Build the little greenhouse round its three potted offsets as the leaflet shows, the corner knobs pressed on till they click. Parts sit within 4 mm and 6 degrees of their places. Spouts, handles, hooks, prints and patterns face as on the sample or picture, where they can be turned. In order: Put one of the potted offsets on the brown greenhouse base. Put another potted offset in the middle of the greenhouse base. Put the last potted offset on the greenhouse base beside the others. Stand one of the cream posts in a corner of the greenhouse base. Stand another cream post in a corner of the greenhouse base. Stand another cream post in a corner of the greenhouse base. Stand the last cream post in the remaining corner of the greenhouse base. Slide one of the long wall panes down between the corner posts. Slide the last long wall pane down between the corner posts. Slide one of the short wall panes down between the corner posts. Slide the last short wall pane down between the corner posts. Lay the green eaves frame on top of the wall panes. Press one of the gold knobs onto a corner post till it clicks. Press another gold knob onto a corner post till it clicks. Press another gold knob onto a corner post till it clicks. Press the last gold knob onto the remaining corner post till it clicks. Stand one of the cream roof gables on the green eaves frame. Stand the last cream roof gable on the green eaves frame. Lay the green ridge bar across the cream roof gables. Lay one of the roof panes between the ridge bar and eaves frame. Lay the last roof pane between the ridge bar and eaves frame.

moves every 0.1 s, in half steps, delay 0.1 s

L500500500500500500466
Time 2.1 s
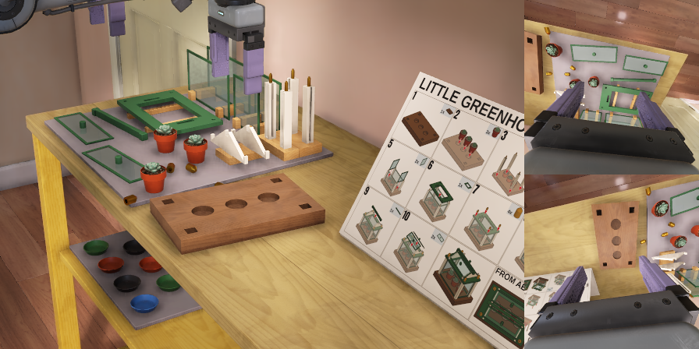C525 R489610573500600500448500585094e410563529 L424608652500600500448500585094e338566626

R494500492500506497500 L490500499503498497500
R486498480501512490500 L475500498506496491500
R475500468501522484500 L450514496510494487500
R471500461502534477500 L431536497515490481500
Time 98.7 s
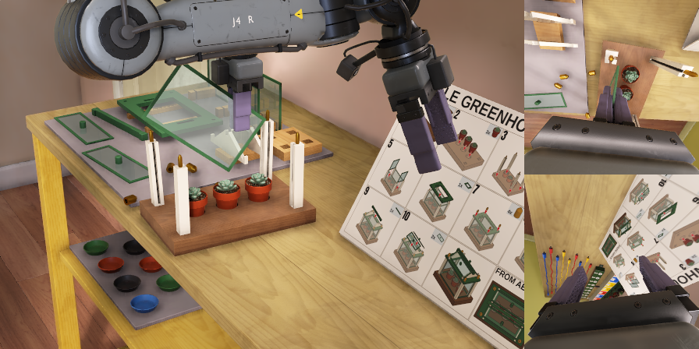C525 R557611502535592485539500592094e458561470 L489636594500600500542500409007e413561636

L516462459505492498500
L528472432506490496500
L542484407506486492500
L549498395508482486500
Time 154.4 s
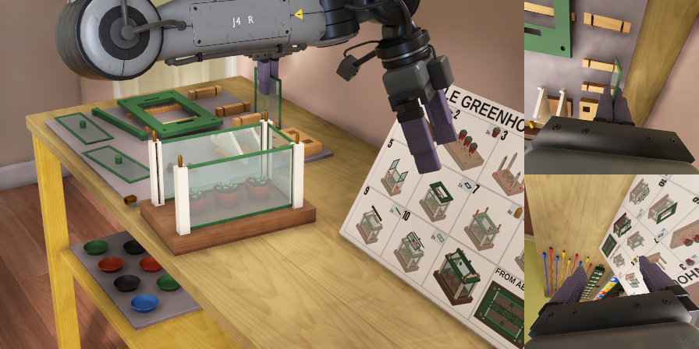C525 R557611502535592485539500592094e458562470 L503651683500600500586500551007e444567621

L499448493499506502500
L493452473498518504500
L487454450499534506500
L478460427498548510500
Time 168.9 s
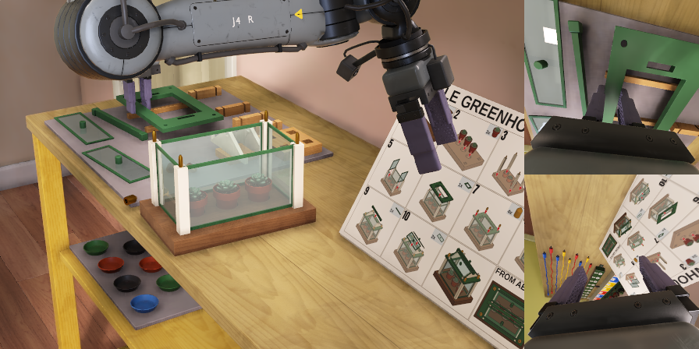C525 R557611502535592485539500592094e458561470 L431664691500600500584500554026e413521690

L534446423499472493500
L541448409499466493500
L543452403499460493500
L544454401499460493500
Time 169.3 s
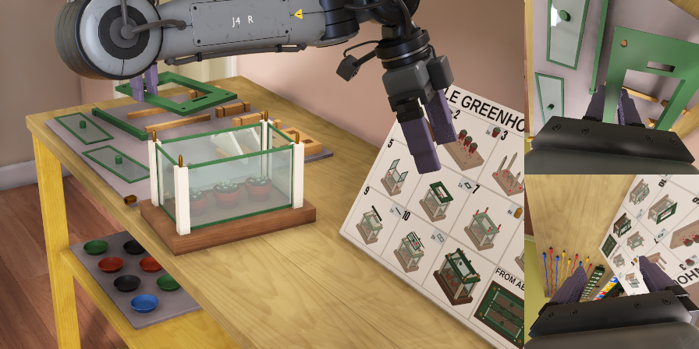C525 R557611502535592485539500592094e458561470 L438652675505600500571497571026e412512694

L544458401501460494500
L544462401500458496500
L543464399500458496500
L543464399502460496500
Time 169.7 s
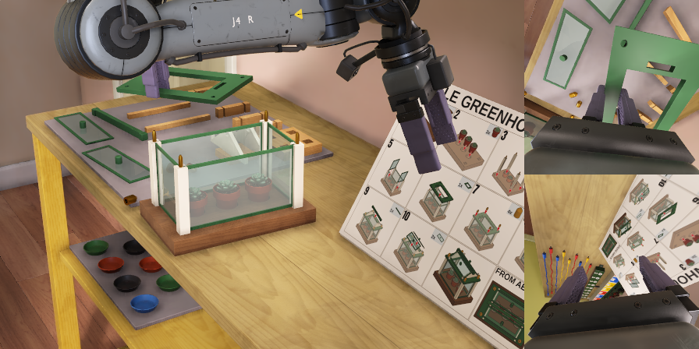C525 R557611502535592485539500592094e458561470 L448642653508600502544494590026e409514692

L544466397501460498500
L544468397500460500500
L544470397500462500500
L542472396499464502500
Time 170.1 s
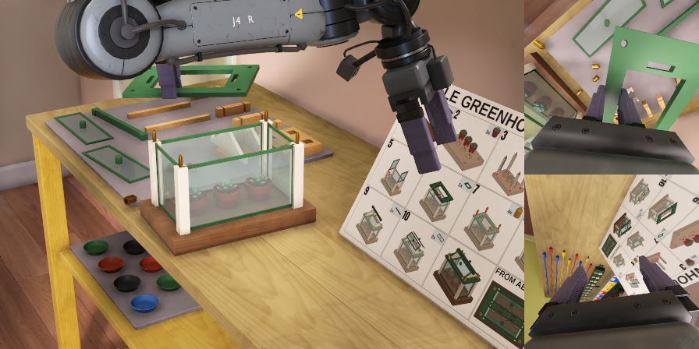C525 R557611502535592485539500592094e458561470 L457635630508599506514493599026e404527682

L542474396497466501500
L543476394497468501500
L545478395497470503500
L544482392497472503500
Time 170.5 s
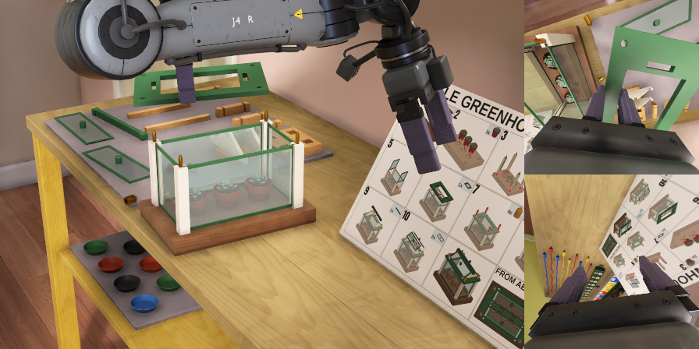C525 R557611502535592485539500592094e458561470 L467629607505600506486495599026e406544666

L542484392495474502500
L545486395495478502500
L541492393495480502500
L539500397495482502500
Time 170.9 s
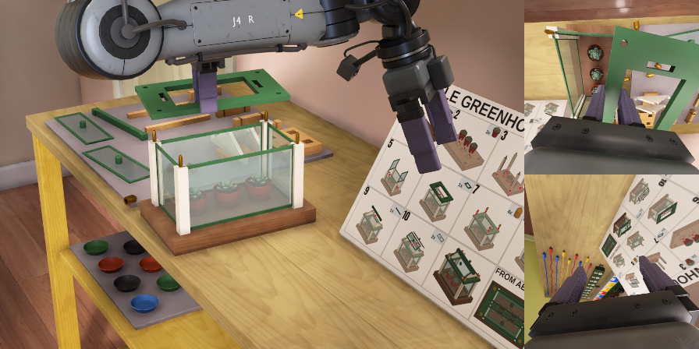C525 R557611502535592485539500592094e458561470 L477625583502600503467497594026e419558651

L534508414497486503500
L525516434497490501500
L514524464498494499500
L506528487
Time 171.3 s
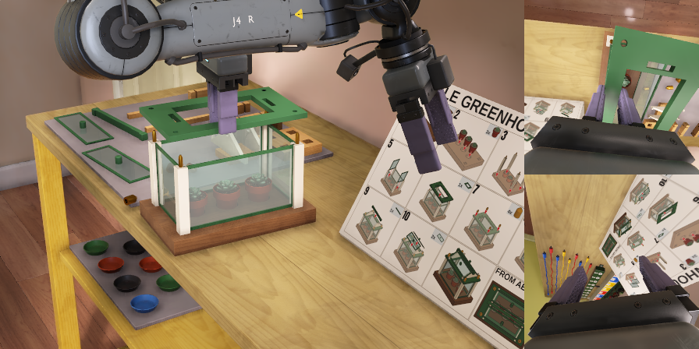C525 R557611502535592485539500592094e458561470 L484627563500600501456499590026e430565635

L501518498
hold
hold
hold
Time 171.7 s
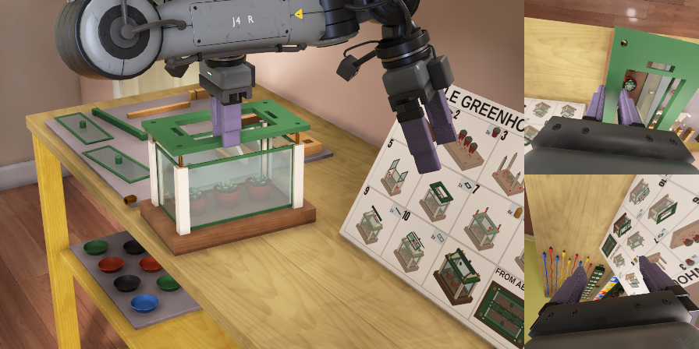C525 R557611502535592485539500592094e458561470 L485631562501600500455500589026e430565633

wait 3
L500502500
L501506498499498502500
L501510498
L500512500
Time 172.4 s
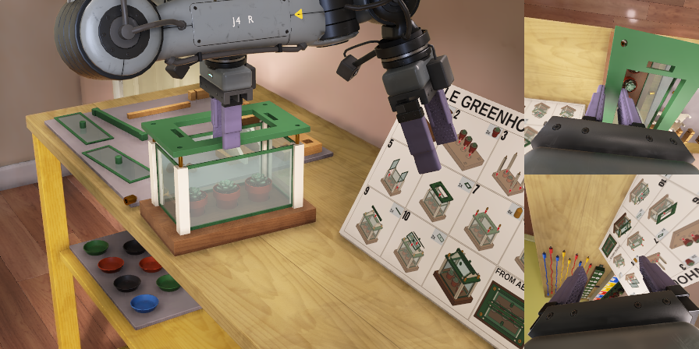C525 R557611502535592485539500592094e458561470 L485632561500600499454500589026e429565632

L502510501
L502510501
L500510500
L500510500
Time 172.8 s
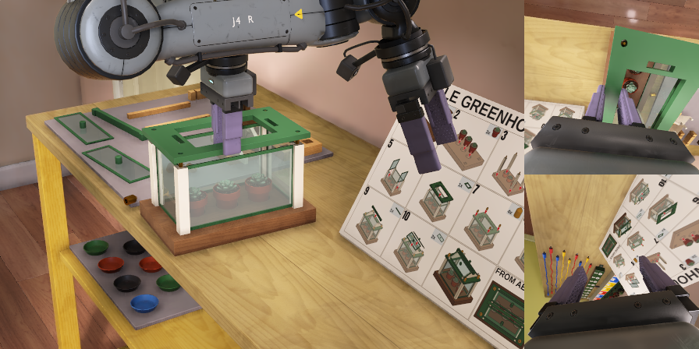C525 R557611502535592485539500592094e458561470 L485635561500600499454500589026e429565631

L500510500
L500510500
L500510500
L500508500
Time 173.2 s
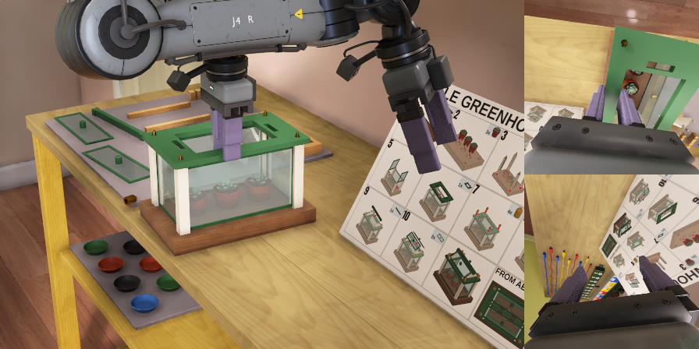C525 R557611502535592485539500592094e458561470 L485637561500600500454500589026e429565631

hold
hold
L500500500
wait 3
L500500500500500500512
hold
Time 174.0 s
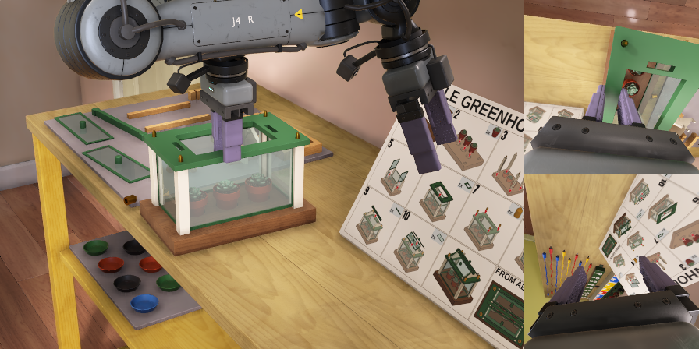C525 R557611502535592485539500592094e458561470 L485637561500600500454500589026e429565631

hold
hold
hold
hold
L500478500
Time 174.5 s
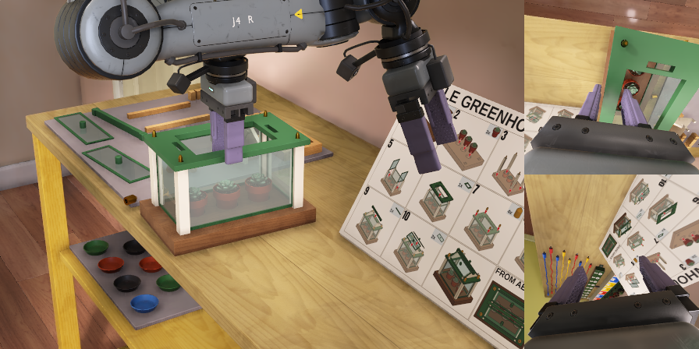C525 R557611502535592485539500592094e458561470 L485637561500600500454500589038e429565631

L498454504500502500483
L492442512501510498500
L486442522502518496500
L473458545502528495500
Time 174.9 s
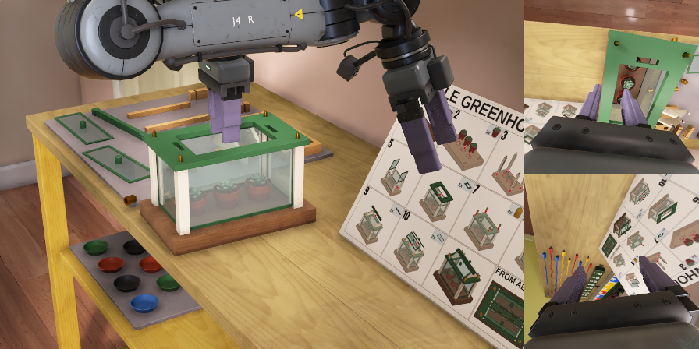C525 R557611502535592485539500592094e458561470 L484627563501600500459500591038e429565634

L462476566502536495500
L452498588502548496500
L451516601500558496500
L453534604499562497500
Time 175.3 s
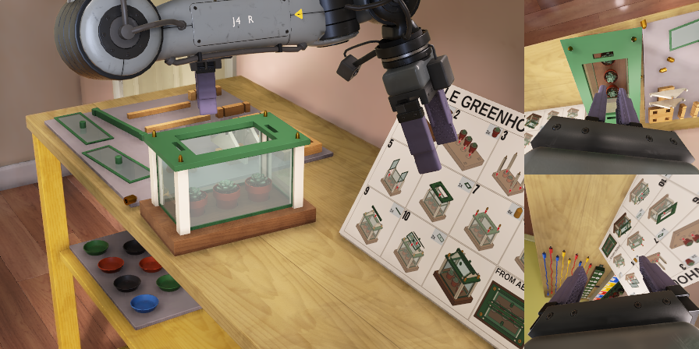C525 R557611502535592485539500592094e458561470 L475624579505600500490500600021e423559651

L462544604501564503500
L469556598501564507500e421466495
L476566599504562511500
L485578596509558515500
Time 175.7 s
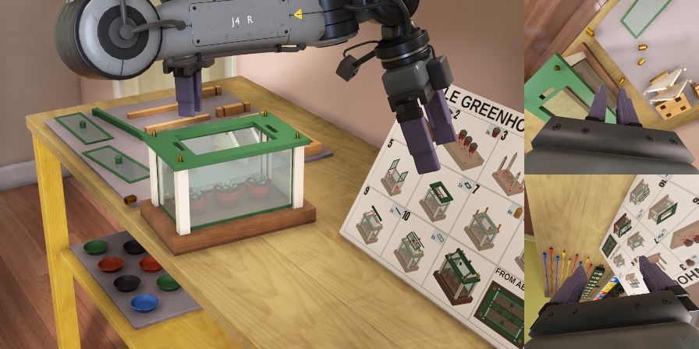C525 R557611502535592485539500592094e458561470 L467635602502600498539501592021e403548658

L492588586512554516500
L500592564512544516500
L503588543513532515500
L502568521509520509500
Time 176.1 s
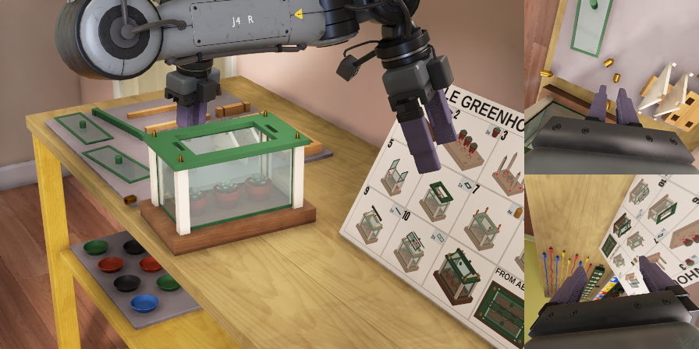C525 R557611502535592485539500592094e458561470 L466654619490599508570501571021e411550660

L500546509505510502500
L500524504
hold
L501500498500500500500
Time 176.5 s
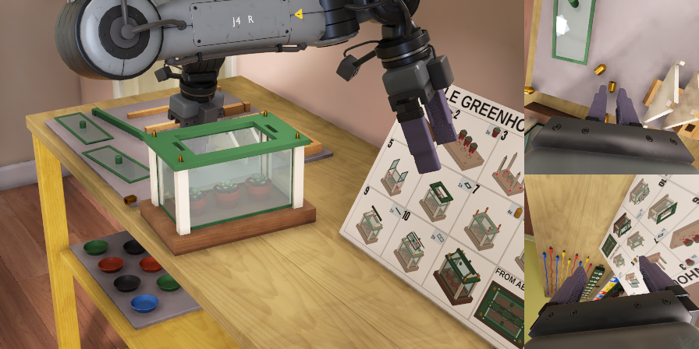C525 R557611502535592485539500592094e458561470 L466663621489599513575500566021e419554660

hold
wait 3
L500512500
L503524499
L503526499
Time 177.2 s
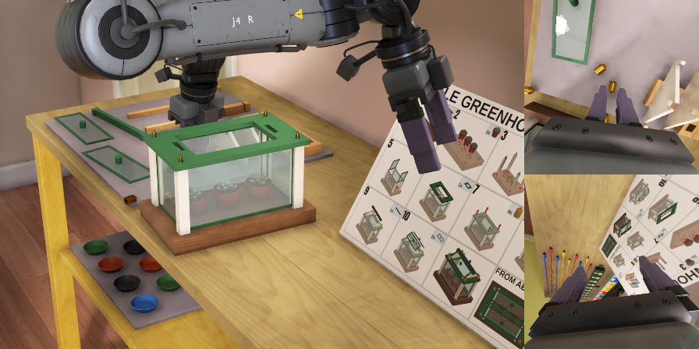C525 R557611502535592485539500592094e458561470 L466664621489599513575500566021e420554660

L503522499500498500500
L500520500
L497518501
L500510500
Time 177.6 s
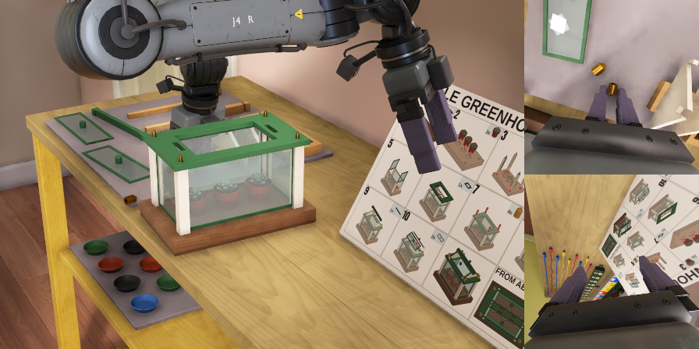C525 R557611502535592485539500592094e458561470 L466669621488598513574500567021e422556658

hold
hold
L500500500500500500479
hold
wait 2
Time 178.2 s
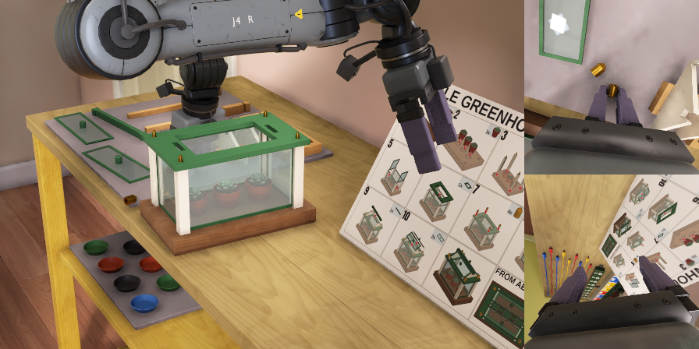C525 R557611502535592485539500592094e458561470 L466671621488599513574500567021e423556657

hold
hold
hold
hold
L501478498497500497500
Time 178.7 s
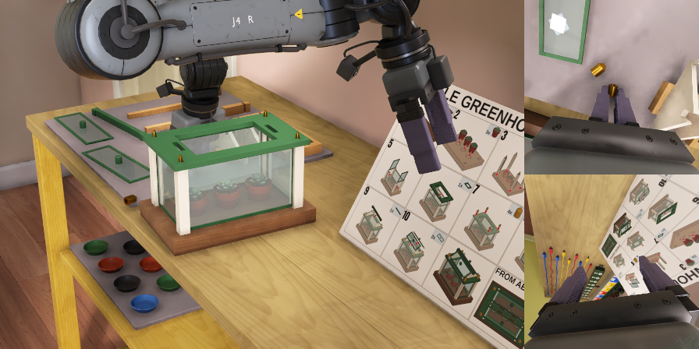C525 R557611502535592485539500592094e458561470 L466671621488599513574500567015e423556657

L503456497491500491500
L509440495478498481500
L518430488465498471500
L528428482457498463500
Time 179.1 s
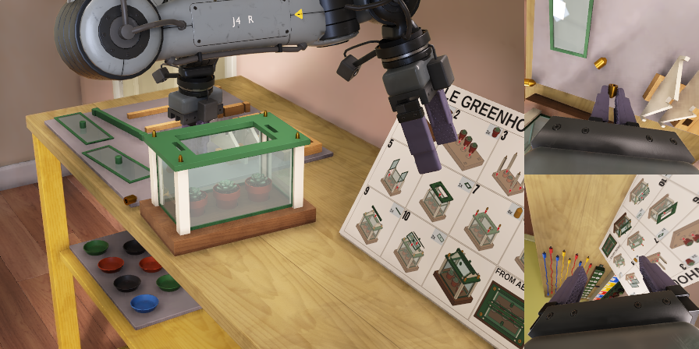C525 R557611502535592485539500592094e458561470 L468660620499600500574500567015e417551664

L536430479453496457500
L539432476452498455500
L542434475454498455500
L548436476455496454500
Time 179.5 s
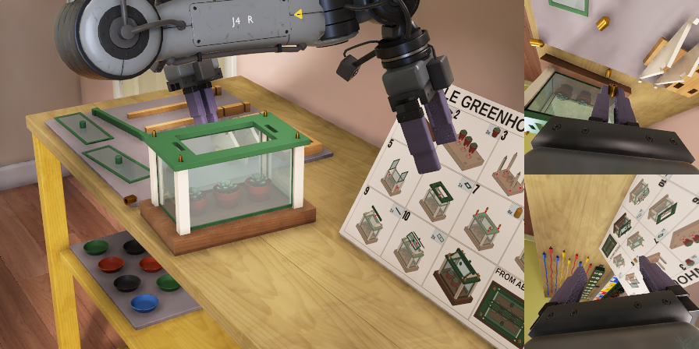C525 R557611502535592485539500592094e458561470 L475645615530590467573501568015e409537677

L548440476455494454500
L550442476457494454500
L553444474457494454500
L559448471459492455500
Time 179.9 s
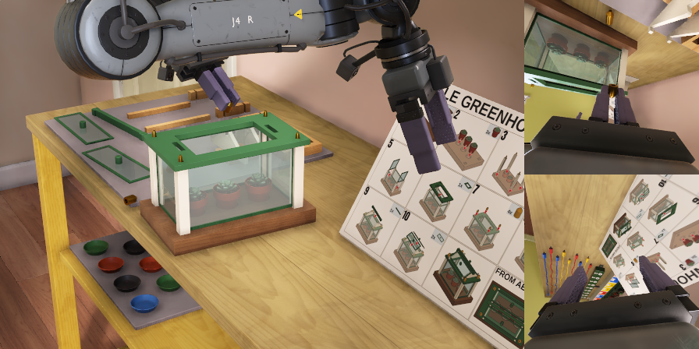C525 R557611502535592485539500592094e458561470 L487631609558559443570499571015e405532678

L559456471460492458500
L555474474467492466500
L547494479475494473500
L528512486482496481500
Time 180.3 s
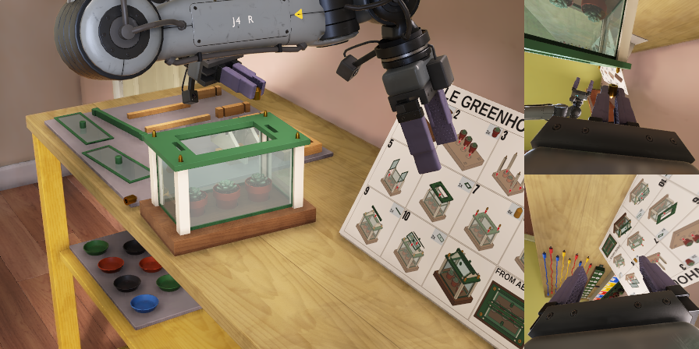C525 R557611502535592485539500592094e458561470 L499624603573523436566500575015e406542670

L511522494491498490500
L501516498497498497500
L498506499
L500502500
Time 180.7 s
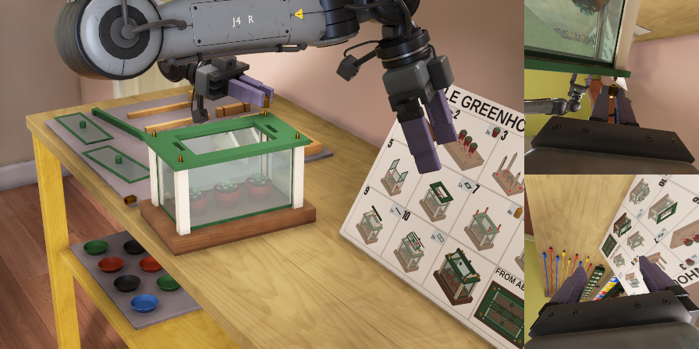C525 R557611502535592485539500592094e458561470 L501627602576513436564500577015e410548663

hold
hold
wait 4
L499506502
L499512502498500499500
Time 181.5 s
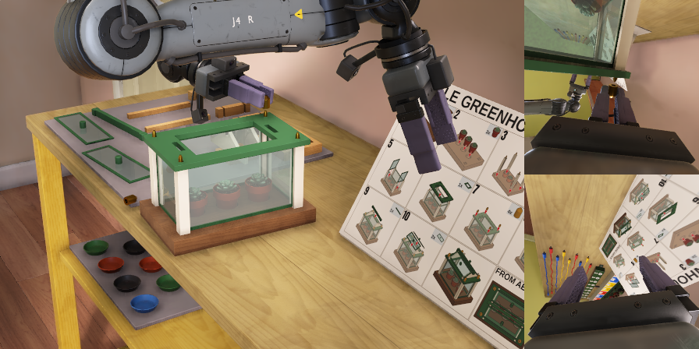C525 R557611502535592485539500592094e458561470 L502627602576513436564500577015e410549663

L500512500
L500512500
hold
L500502500
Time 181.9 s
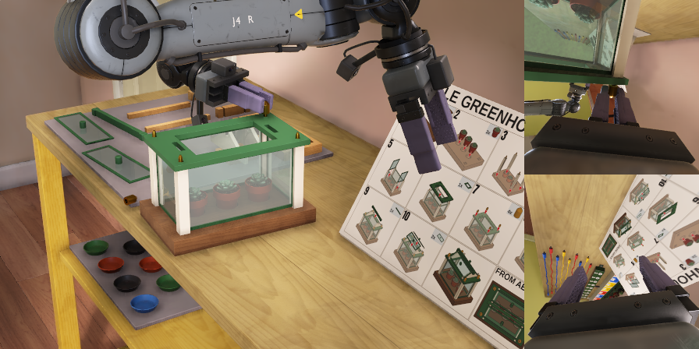C525 R557611502535592485539500592094e458561470 L501630602576512436564500577015e411550661

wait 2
L500504500
L500510500
L498512499502500501500
L497512501
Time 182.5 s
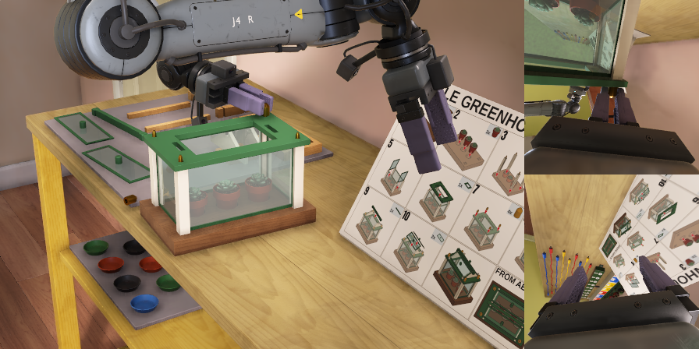C525 R557611502535592485539500592094e458561470 L502631602576512436564500577015e412551660

L495512502503500503500
hold
hold
L497506501
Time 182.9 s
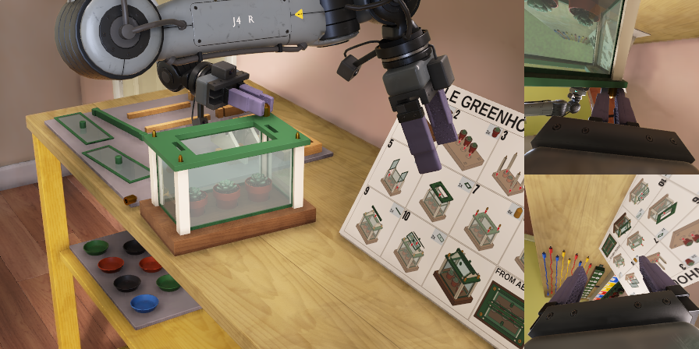C525 R557611502535592485539500592094e458561470 L502631602576512436564500577015e412551660

L498502499501500503511
hold
L500502500
hold
